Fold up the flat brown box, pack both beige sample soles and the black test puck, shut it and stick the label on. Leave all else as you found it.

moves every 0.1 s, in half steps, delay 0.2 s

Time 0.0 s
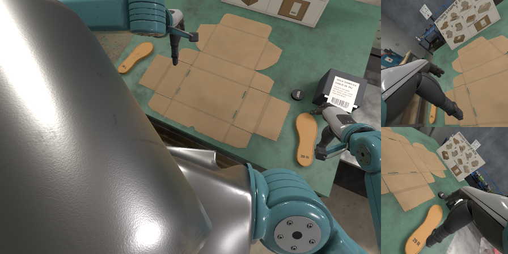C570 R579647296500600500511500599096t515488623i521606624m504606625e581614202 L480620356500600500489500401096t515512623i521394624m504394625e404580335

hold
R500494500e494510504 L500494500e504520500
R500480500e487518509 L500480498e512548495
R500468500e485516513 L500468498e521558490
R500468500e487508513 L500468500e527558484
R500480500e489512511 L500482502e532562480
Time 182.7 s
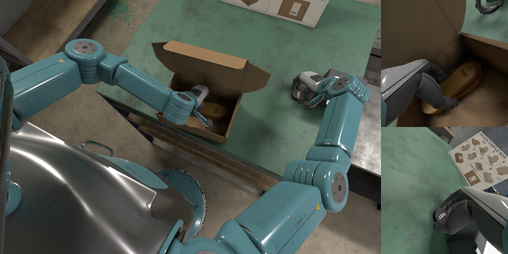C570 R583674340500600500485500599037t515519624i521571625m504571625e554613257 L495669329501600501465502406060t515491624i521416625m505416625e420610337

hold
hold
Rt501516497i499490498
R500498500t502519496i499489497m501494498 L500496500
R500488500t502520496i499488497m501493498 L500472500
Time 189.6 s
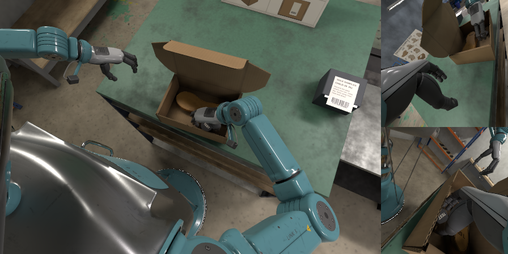C570 R499672311500600502408500538052t515513624i521580626m504580625e552626239 L429647352505600502409505459060t515491624i521416625m505416625e335583329

Le497526492
Le497526492
Le497526492
Le499526492
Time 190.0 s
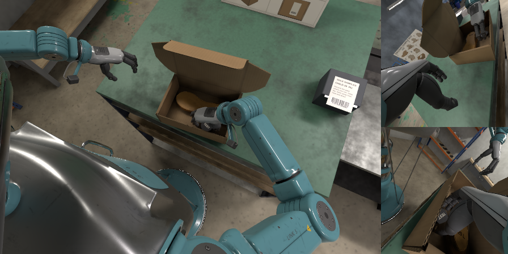C570 R499672311500600502408500538052t515513624i521580626m504580625e552626239 L429647352505600502409505459060t515491624i521416625m505416625e334588328

Le499526492
Le499528492
Le501532490
Le501534488
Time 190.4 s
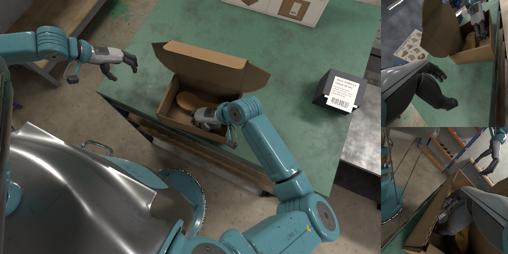C570 R499673311500600502408500538052t515513624i521580626m504580625e552626239 L429647352505600502409505459060t515491624i521416625m505416625e334593326

Le503538486
Le505542486
Le507548485
Le512554481
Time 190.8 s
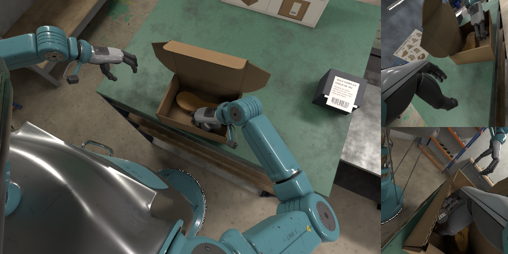C570 R499672311500600502408500538052t515513624i521580626m504580625e552626239 L429647352505600502409505459060t515491624i521416625m505416625e334601323

Le516560477
Le522566474
Le530572472
Le538576471
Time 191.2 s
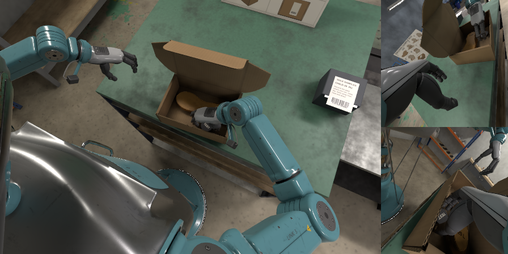C570 R499672311500600502408500538052t515513624i521580626m504580625e552626239 L429647352505600502409506459060t515491624i521416625m505416625e337614319

Le547576468
Le553572468
Le540548479
hold
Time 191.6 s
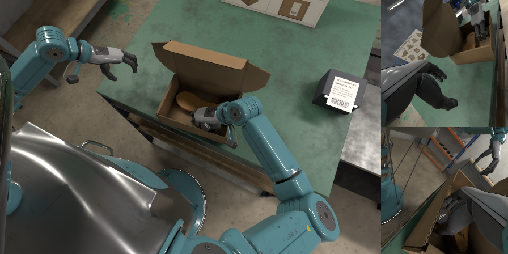C570 R499672311500600502408500538052t515513624i521580626m504580625e552626239 L429647352505600502409506459060t515491624i521416625m505416625e346629312

hold
hold
R500466500
R500432500 L500500500498498498500
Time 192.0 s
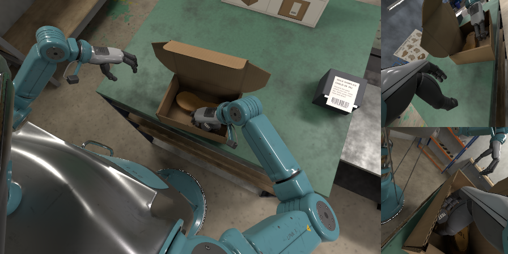C570 R499672311500600502408500538052t515513624i521580626m504580625e552626239 L429647352505600502409505459060t515491624i521416625m505416625e348632311

R500420500 L500498502496492494500
R498428500 L500498506495486488500
R500434500 L503494514495480482500
R500438500 L506488523494474477500
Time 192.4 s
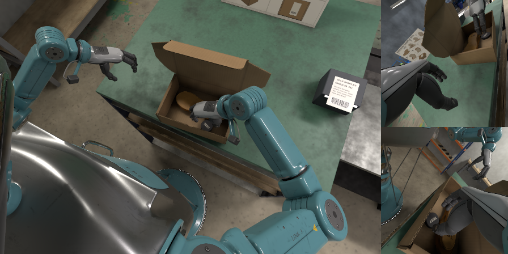C570 R499658311501600502408500539052t515513624i521580626m504580625e555621242 L429647353509600500412508454060t515491624i521416625m505416625e348633309

R500446500500502500500 L506486527492472475500
R502456498500504502500 L506488527492472477500
R510466497501514510500 L504490522494474479500
R520474496503526518500 L505492518493478481500
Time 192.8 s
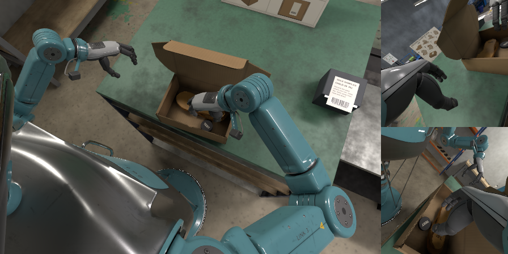C570 R499646311500600502408499540052t515513624i521580626m504580625e557617244 L431644358526597498425519437060t515491624i521416625m505416625e350636305

R533482493502532522500 L505492516495480482500
R543484489502532522500 L505492516495480484500
R553484488504532520500 L503492516495480484500
R559484487504532520500 L505494516495480484500
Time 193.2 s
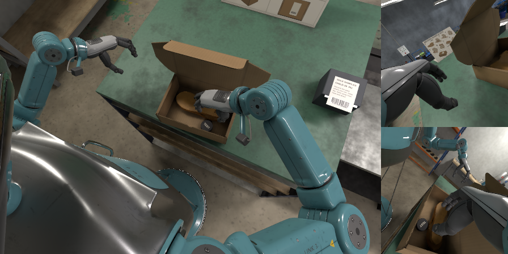C570 R505641309487599505420486558052t515513624i521580626m504580625e561616233 L432642362539592500438526425060t515491624i521416625m505416625e353640301

R563488487504532522500 L505494514495480484500
R565490487504532522500 L505494514493480483500
R565492487502532520500 L503494514493480481500
R561492489502532520500 L503494514495480482500e530520476
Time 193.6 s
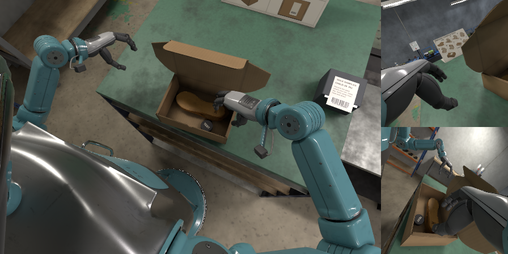C570 R517638307473595513439473574052t515513624i521580626m504580625e564611216 L433640365550587502453529416060t515491624i521416625m505416625e357643297

R555492492504532522500 L503494512495480484500e534520477
R547494494504532522500 L503494512495480484500
R539496495502532520500e501464458 L503494512495482486500
R532496499502532520500e501466466 L503496512495484488500
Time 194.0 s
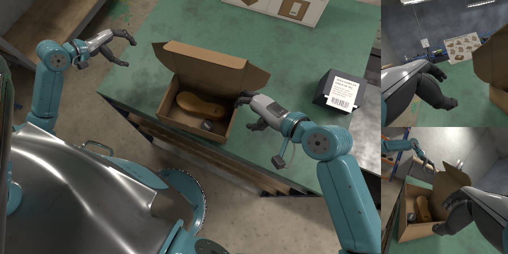C570 R530636305462589524466462586052t515513624i521580626m504580625e565604204 L435639368561579507472530409060t515491624i521416625m505416625e364647292

R528496502504532520500e500470470 L505496512497484488500
R526498502504532520500 L505496512497486488500
R526496502504532522500 L503494510495486488500
R526496502504532522500 L503494510495486488500
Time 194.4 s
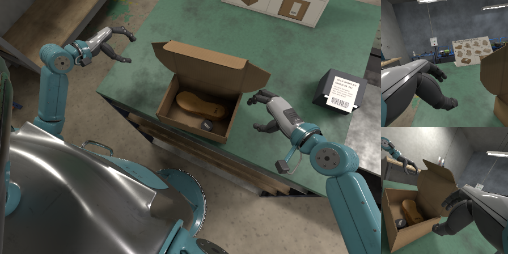C570 R535635306456583535490457590052t515513624i521580626m504580625e565598197 L436638371566574512483530406060t515491624i521416625m505416625e369650290

R524498502502532520500 L503494510497486488500e519506491
R524498504502532520500 L505496510497486488500e513504493
R524496506504532520500 L503496510497486490500e510502495
R524496506504532522500 L503496510497486490500e510502495
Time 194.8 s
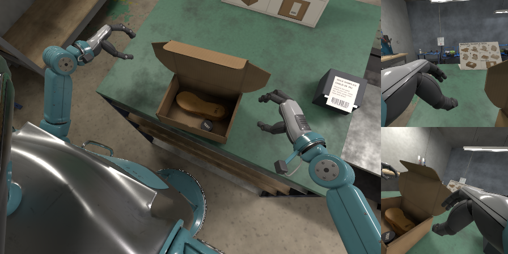C570 R540634307454575548518455588052t515513624i521580626m504580625e565593194 L436636373572568516496528404060t515491624i521416625m505416625e373651288

R522498506504532522500 L505494510497486488500e512502495
R520498506504532520500 L505496510495486488500e514502495
R519498508502532520500 L503496510495486488500e514502495
R519498510502532520500 L503496510497486488500e514504495
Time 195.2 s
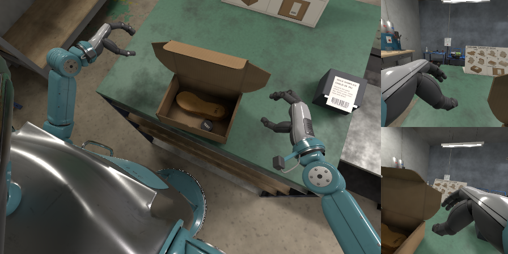C570 R545633309455566561545458579052t515513624i521580626m504580625e565589194 L437635376575562522508525403060t515491624i521416625m505416625e376651287

R519500510504532520500 L503496508497486488500e517504493
R517500509504532520500 L503496508497486490500e517502493
R515498511502532522500 L503496508497486490500e516502495
R515500513502532522500 L503496510495486488500e518502495
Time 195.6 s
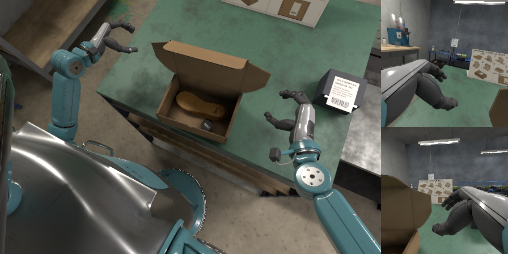C570 R549632311461557572568464564052t515513624i521580626m504580625e565591195 L438634378578556528520521404060t515491624i521416625m505416625e379652285

R513500515504532520500 L503496510495486488500e521502494
R513500515504532520500 L503496508497486488500e521502492
R511500515502532520500 L504498506497486488500e521504492
R509500517502532520500 L504498506497488488500
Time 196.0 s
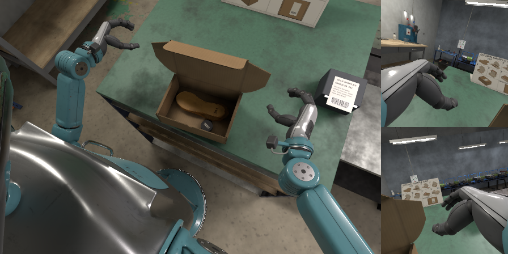C570 R553632315471550582586476546052t515513624i521580626m504580625e564599196 L439633380579550534531516406060t515491624i521416625m505416625e383652284

R507500517505528518500e496536528 L504498506497488490500e518502495
R505500516505524516500e511504539 L502498506497488492500
R505498512503520514500e519482542 L502498504496490494500e512500497
R506498506501512508500e512484525 L502498502498496496500
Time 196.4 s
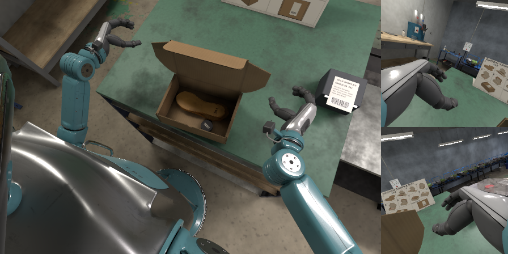C570 R554632318482544588596487526052t515513624i521580626m504580625e564606203 L440632382580545540540511409060t515491624i521416625m505416625e387653283

R502500500500504502500
hold
R500500500
B498498501
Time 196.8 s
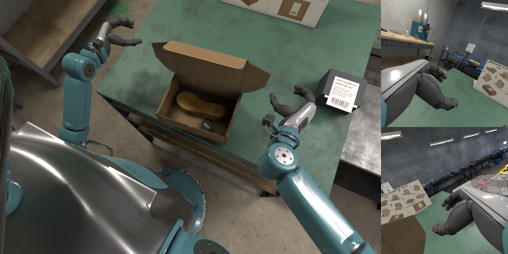C570 R555632319485543589597491521052t515513624i521580626m504580625e565604206 L440632382580544542542509410060t515491624i521416625m505416625e387653283

B490491505
B479481511
B469471517
B463465520
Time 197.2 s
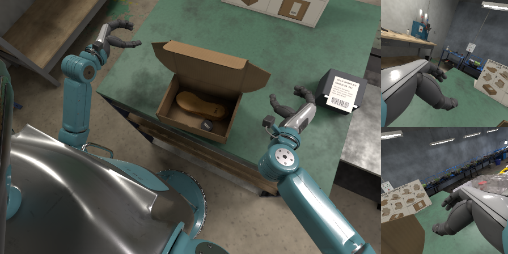C570 R555632316484544588597491523052t515513624i521580626m504580625e567604202 L439632377579544543543509410060t515491624i521416625m505416625e388653276

B462463521
B464466520
B471472516
B481482511
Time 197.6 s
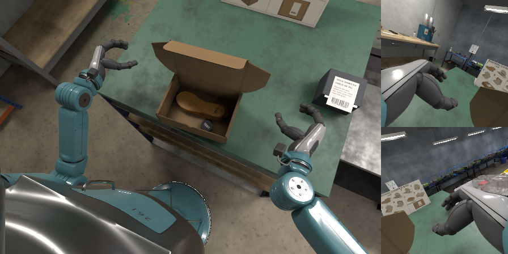C570 R557632301478543587595491529052t515513624i521580626m504580625e576604189 L437632355576544548549509413060t515491624i521416625m505416625e393653252

B492493505
hold
hold
hold
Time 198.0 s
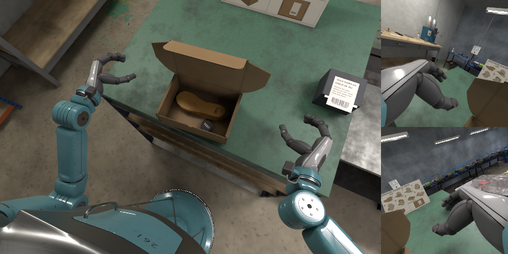C570 R558632297476543587595491531052t515513624i521580626m504580625e579604185 L437632348575544549551509414060t515491624i521416625m505416625e395653244

hold
hold
hold
hold
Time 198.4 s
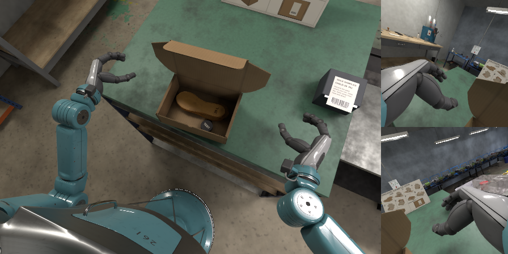C570 R558632297476543587595491531052t515513624i521580626m504580625e579604185 L437632348575544549551509414060t515491624i521416625m505416625e394653245

R498498500502500500500
R494492504506498500500
R489482509510494501500
R483472511516490501500
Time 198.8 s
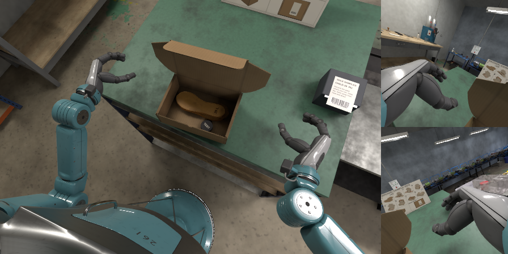C570 R557631297476542587595490531052t515513624i521580626m504580625e579604185 L437632348575544549551509414060t515491624i521416625m505416625e395653245

R475462512520488504500
R465456513526484504500
R457450513530478504500
R449444508530474504500e500502502
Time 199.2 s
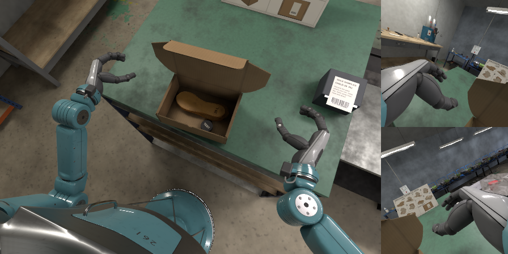C570 R552623300467529590592487537052t515513624i521580626m504580625e578605185 L437632348575544549551509414060t515491624i521416625m505416625e395653245

R440440503532470504500e500502502
R432442499532464502500e498506502
R425446490528460500500
R419454484524458498500
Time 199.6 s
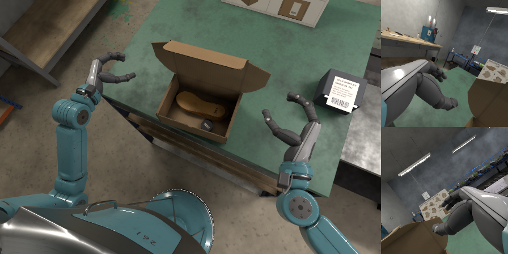C570 R539610301448508585582479553052t515513624i521580626m504580625e578606186 L437632348575544549551509414060t515491624i521416625m505416625e395653245

R414462477520454498500
R412476471515452493500e496512502
R414490465509454489500e496508502
R420508466501456484500
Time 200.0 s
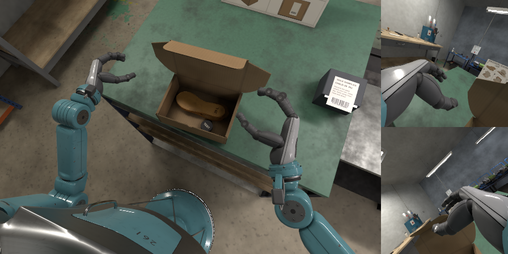C570 R520602295423499564561468572052t515513624i521580626m504580625e577609186 L437632348575544549551509414060t515491624i521416625m505416625e395653245

R426524466493460481500e492516501
R436540471486466479500e492518501
R448554478480474478500e490520503
R461564485474484476500e488522503
